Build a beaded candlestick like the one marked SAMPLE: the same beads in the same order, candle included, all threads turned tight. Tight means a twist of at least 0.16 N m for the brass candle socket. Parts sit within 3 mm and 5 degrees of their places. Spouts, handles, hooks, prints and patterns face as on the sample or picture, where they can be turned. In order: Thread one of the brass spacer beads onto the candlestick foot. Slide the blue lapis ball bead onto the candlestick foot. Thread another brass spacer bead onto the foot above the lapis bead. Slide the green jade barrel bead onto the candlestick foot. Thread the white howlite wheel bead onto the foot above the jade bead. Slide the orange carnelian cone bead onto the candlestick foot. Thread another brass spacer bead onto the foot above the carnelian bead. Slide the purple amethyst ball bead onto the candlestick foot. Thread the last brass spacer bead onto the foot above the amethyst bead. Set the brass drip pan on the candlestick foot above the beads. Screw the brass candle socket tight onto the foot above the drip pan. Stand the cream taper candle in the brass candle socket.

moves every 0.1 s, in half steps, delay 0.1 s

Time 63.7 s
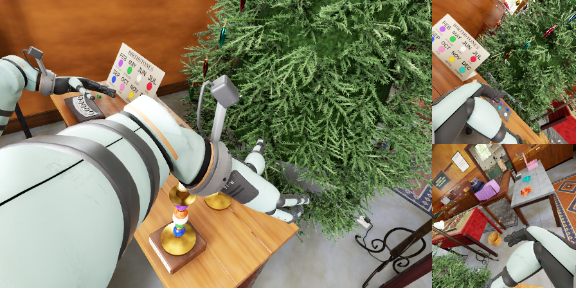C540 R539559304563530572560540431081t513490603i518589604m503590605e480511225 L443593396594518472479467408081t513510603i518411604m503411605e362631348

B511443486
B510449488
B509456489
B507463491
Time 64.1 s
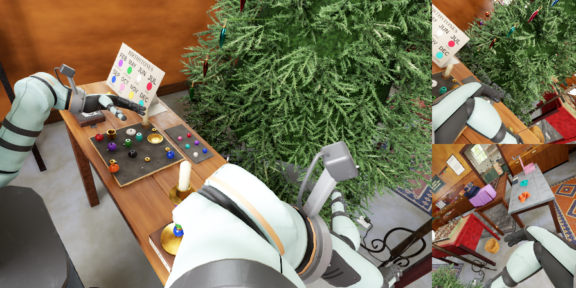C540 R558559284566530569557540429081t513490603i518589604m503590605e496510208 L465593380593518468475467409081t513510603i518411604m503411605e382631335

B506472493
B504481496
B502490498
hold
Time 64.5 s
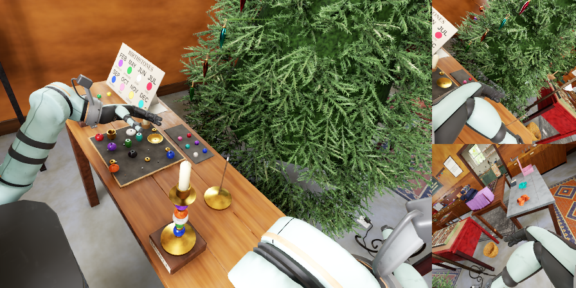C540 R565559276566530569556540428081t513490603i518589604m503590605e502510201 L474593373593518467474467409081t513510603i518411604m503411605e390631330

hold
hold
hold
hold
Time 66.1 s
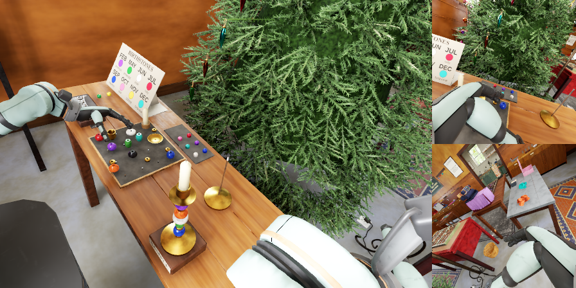C540 R564559277567530568556540428081t513490603i518589604m503590605e502511201 L443620395574555461460489409081t513510603i518411604m503411605e342619354

L436554544523512518500e456468507
L439552541521514518500e463470506
L448544536519512517500e474476506
L456536531515508515500
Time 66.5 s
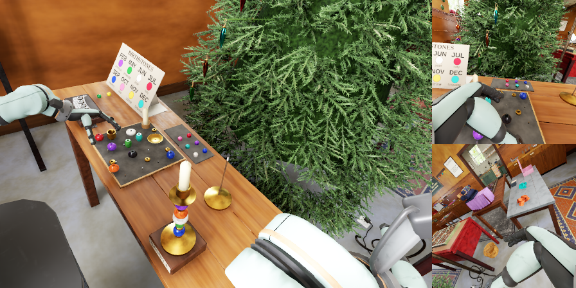C540 R564559277567530568557540428081t513490603i518589604m503590605e502511201 L430632404562569464452498412081t513510603i518411604m503411605e334612355

L469526522511506511500
L482514512507504505500
L491506505
hold
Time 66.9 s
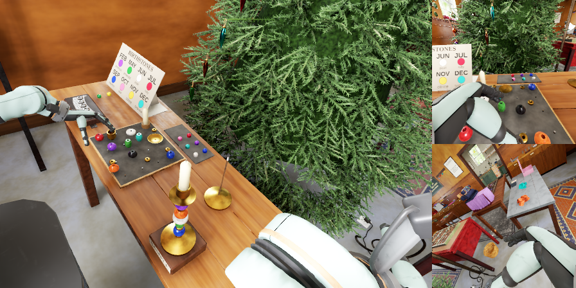C540 R564559277567530568556540428081t513490603i518589604m503590605e502511201 L425637408558574466449500414081t513510603i518411604m503411605e332610355

hold
hold
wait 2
L500494500
hold
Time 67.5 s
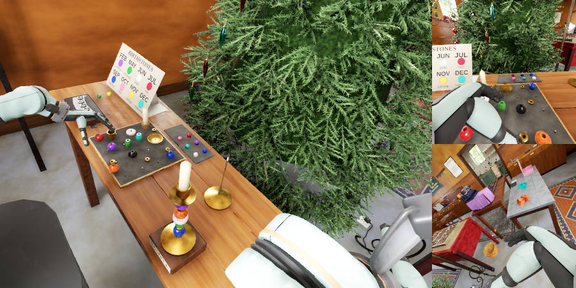C540 R564559277567530568556540428081t513490603i518589604m503590605e502511201 L425636408558574466449500414081t513510603i518411604m503411605e332610355

hold
hold
R500498500502500501500
R501502498509504504500
R505510493524512510500
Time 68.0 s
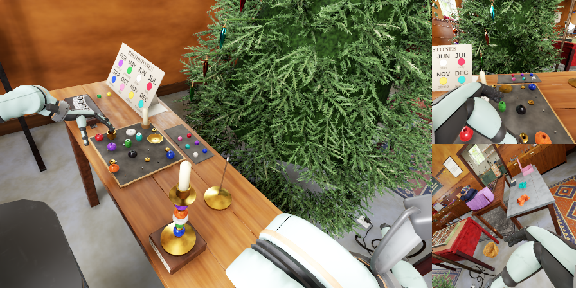C540 R564559277567528569555543428081t513490603i518589604m503590605e502511201 L425636408558574466449500414081t513510603i518411604m503411605e332610356

R511520489542520520500
R515530485560530528500
R516542483574540536500
R514558482585548545500e526580470
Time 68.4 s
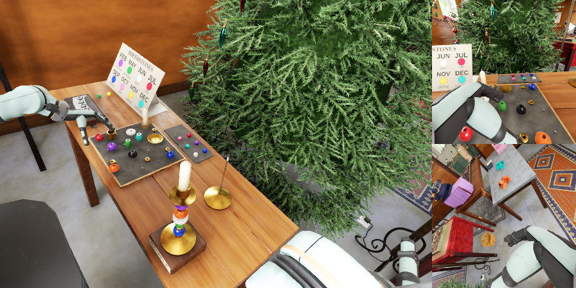C540 R567566274578515561528579446081t513490603i518589604m503590605e506521196 L425636408558574466449500414081t513510603i518411604m503411605e332610356

R508572486595558553500e525594467
R501586492603568563500e522604473
R494598500606578573500e520616478
R481606514606584584500e514622487
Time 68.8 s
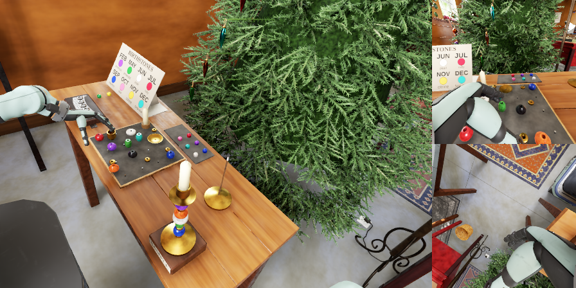C540 R569585271594521528474595519081t513490603i518589604m503590605e511544190 L425636408558574466449500414081t513510603i518411604m503411605e332610356

R465610531604588594500e508628497
R450606546599592605500e498636504
R439592563591590613500e491632516
R430582577585588618500e483630525 L498500499
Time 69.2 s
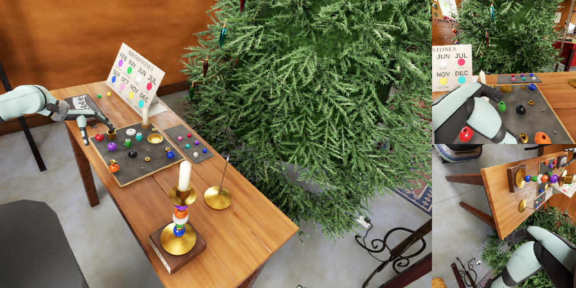C540 R558611280564577505468520592081t513490603i518589604m503590605e511573191 L425636408558574466449500414081t513510603i518411604m503411605e332610356

R427562586576582623500e476624536
R427542591567572624500e471614542
R429524590558562620500e467602547
R438510585549552614500e464590548
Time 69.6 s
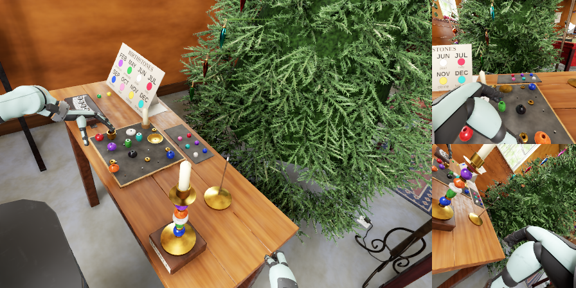C540 R541622298496595531525471592081t513490603i518589604m503590605e507592197 L425636408558574466449500414081t513510603i518411604m503411605e332610355

R448498576540544606500e464576548
R460494563532534594500e465562546
R467490551527526579500e470550540
R477490540520518561500e476536531
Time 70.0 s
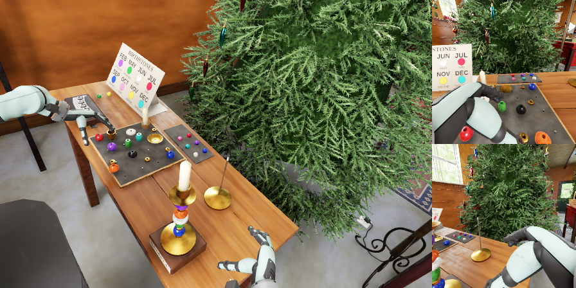C540 R529620316446553565572489568081t513490603i518589604m503590605e498612210 L425636408558574466449500414081t513510603i518411604m503411605e332610355

R485492526513512540500e482524523
R492492514508506523500e488512512
hold
hold
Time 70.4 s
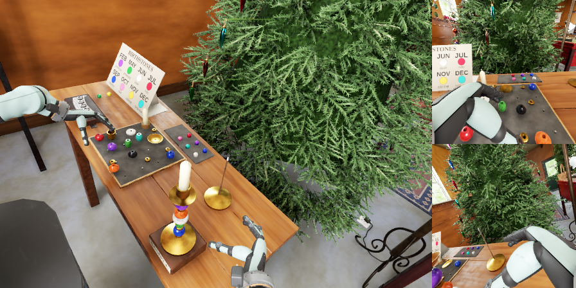C540 R526619321441537571577500564081t513490603i518589604m503590605e496615213 L425636408558574466449500414081t513510603i518411604m503411605e332610355

hold
hold
hold
R499496497
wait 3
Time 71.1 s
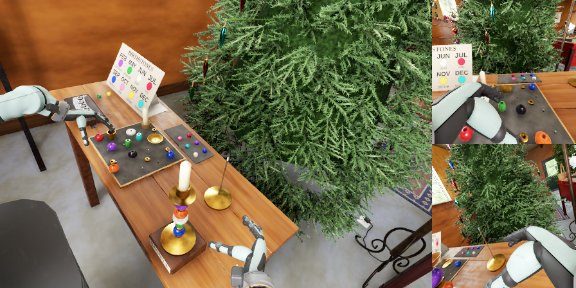C540 R526619320441538571577500564081t513490603i518589604m503590605e496615213 L425636408558574466449500414081t513510603i518411604m503411605e332610355

Rm500498500
Ri498500500m500484499
R500496500i496500500m500463488
Ri496500500m501454468
Ri497500500m502465463
Rm501485474
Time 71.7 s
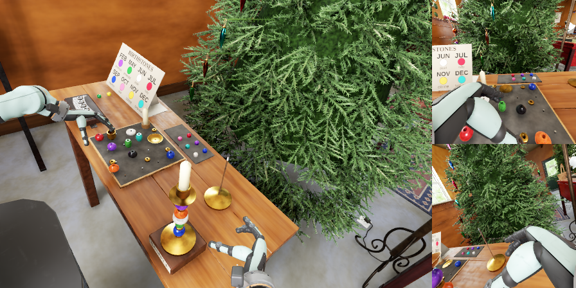C540 R526619320441538571577500564065t513490603i514589604m504545584e496615213 L425636408558574466449500414081t513510603i518411604m503411605e332610355

hold
Rm500499494
hold
Lm500502500
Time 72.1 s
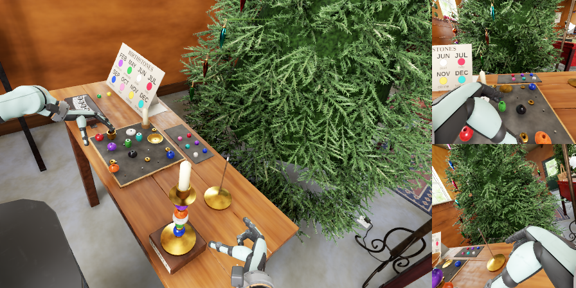C540 R526619320441538571577500564061t513489603i513589604m505537564e496615213 L425636408558574466449500414081t513510603i518411604m503411605e332610355

Li498500500m500516499
Li497500500m500537488
Li496500500m501546468
Li497500500m502534463
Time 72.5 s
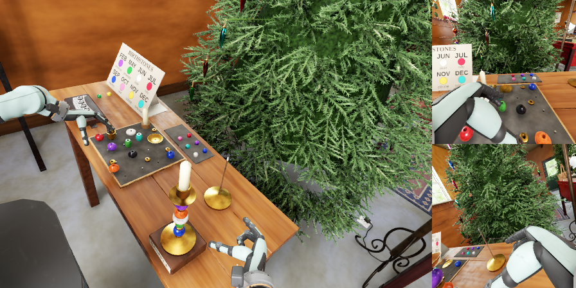C540 R526619320441538571577500564061t513489603i513589604m505536563e496615213 L425636408558574466449500414073t513510603i516411604m503439599e332610355

hold
hold
Lm500501494
Lm500500496
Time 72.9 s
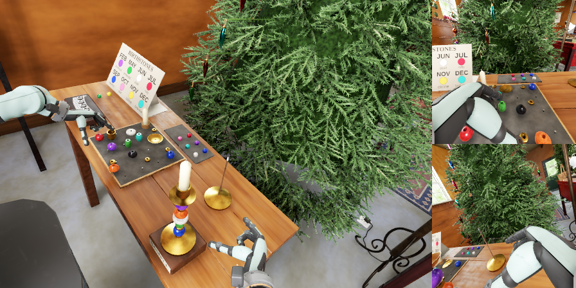C540 R526619320441538571577500564061t513489603i513589604m505536563e496615213 L425636408558574466449500414061t513510603i513411604m505463566e332610355

L504500500502502501500t500494501i499505501
L513504499501504503500t500491500i499510498
L529512504503508503500t500488495i500512494
L547522507506512507500t500487488i500513487
